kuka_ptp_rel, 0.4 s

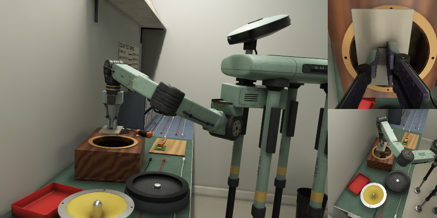R joints -41 109 75 97 69 101 35, 703 -95 196, 0 -1 -100, -100 10 0, 13. Torso joints 612. Base. Camera 618 1108 462, -11 -98 -15, -99 10 7

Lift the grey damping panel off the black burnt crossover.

PTP_REL {A1 18.20, A2 1.18, A3 5.86, A4 -16.13, A5 2.14, A6 -0.13, A7 -0.93}
GRIP(6.9)
